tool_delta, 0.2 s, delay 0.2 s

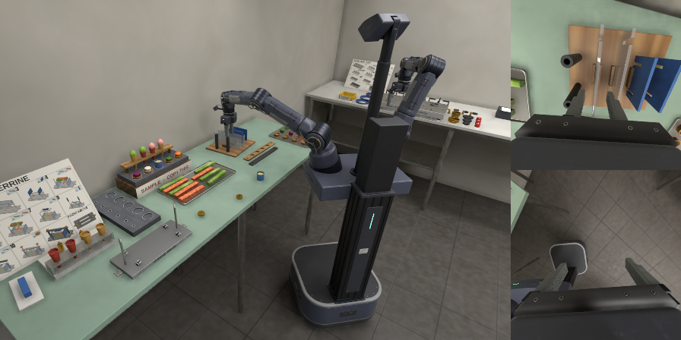R 865 573 1816, 0 100 0, 98 0 17, 110. L -136 776 1768, 1 100 0, 47 -1 88, 40. Base. Camera 888, 2 50 86, 100 -3 0

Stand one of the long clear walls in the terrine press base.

R499500500500500500500 L502499532500501500500 B500500500
